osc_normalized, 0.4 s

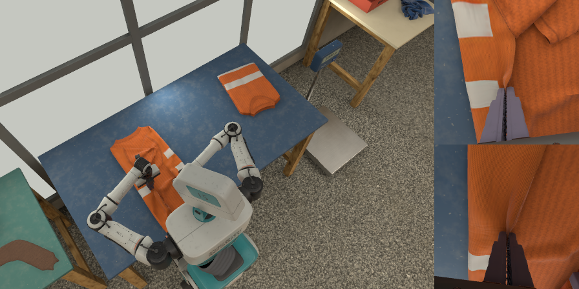R 364 -65 34, 31 0 -95, -1 100 0, 3. L 437 87 32, 0 0 -100, 1 -100 0, 3. Base. Camera -280 251 1684, 38 -32 -87, -60 -80 3

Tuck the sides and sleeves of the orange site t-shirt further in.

[-0.003, 0.054, -0.003, 0.000, 0.000, 0.000, 1.00, 0.000, -0.063, -0.003, 0.000, 0.000, 0.000, 1.00, 0.000, 0.000, 0.000]
